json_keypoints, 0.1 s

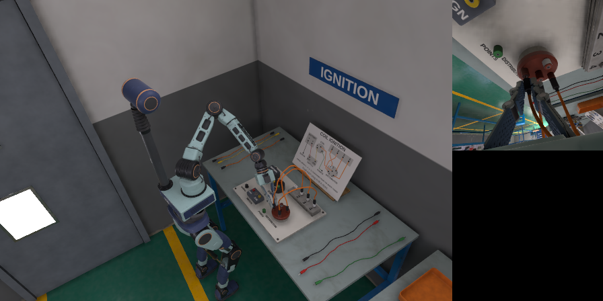R 333 -315 116, -17 -56 -81, 95 -32 2, 14. Base. Camera -427 -1193 1518, 39 66 -65, 79 -60 -14
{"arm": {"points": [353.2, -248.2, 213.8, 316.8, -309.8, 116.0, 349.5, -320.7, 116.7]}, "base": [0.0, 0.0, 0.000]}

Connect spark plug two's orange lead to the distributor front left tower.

{"arm": {"points": [353.1, -248.3, 208.9, 323.7, -312.1, 111.1, 342.6, -318.4, 111.6]}, "base": [-0.1, 0.0, 0.000]}
